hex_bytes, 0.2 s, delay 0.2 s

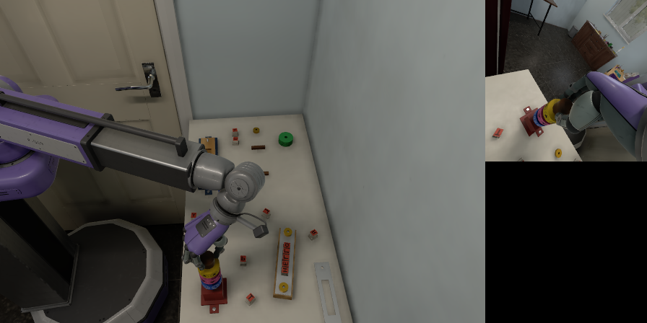R -93 774 355, 0 100 0, -87 0 -50, 27, tips 15 25 122, 24 66 123, 6 68 123, -7 29 64, -17 31 56. Base. Camera 982, -1 77 64, 100 2 0

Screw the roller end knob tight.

8018077FE8098132E6AD07FF7ED80480280D80380081280380080080080F7FF7FE800800800
